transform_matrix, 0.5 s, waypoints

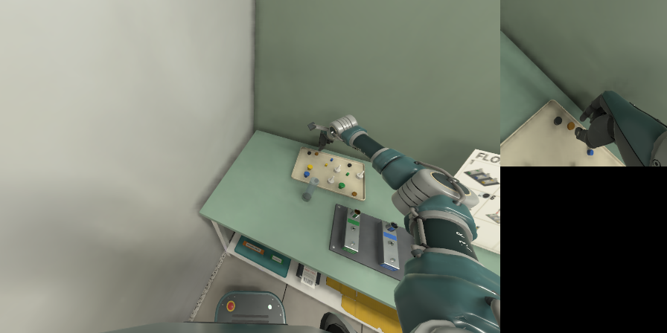R 730 -332 914, 0 0 -100, 98 -22 0, 4, tips 15 33 124, 15 62 125, 7 43 74, -10 40 66, -22 39 59. Base. Camera 131 -3 1477, 64 1 -77, 2 -100 0
matrix: 0.219 0.976 0.002 0.730 0.976 -0.219 0.001 -0.332 0.002 0.002 -1.000 0.914; gripper: 0.004; thumb: 0.015 0.033 0.124; index: 0.015 0.062 0.125; middle: 0.007 0.043 0.074; ring: -0.010 0.040 0.066; little: -0.022 0.039 0.059
base: 0.000 0.000 0.000

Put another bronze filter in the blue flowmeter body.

matrix: 0.241 0.970 0.002 0.735 0.970 -0.241 0.002 -0.332 0.003 0.002 -1.000 0.910; gripper: 0.000; thumb: 0.015 0.042 0.124; index: 0.017 0.054 0.126; middle: 0.007 0.043 0.073; little: -0.021 0.039 0.059
